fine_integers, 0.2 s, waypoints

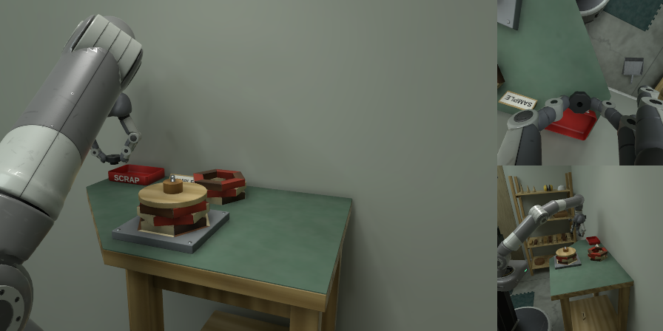R 540 457 103, 1 0 -100, -61 79 0, 33, tips 0 -30 175, 30 107 171, 0 27 178, -30 105 172. Camera -17 -447 336, 76 60 -25, 62 -78 1
53974,45660,10277,-10120,29663,-5,3317,0,-2994,17524,3034,10717,17086,0,2653,17756,-3034,10489,17174

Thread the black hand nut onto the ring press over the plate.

52778,39722,14959,-11176,29370,48,1825,0,-1752,17158,3034,10817,16986,0,764,17159,-3034,10021,17393
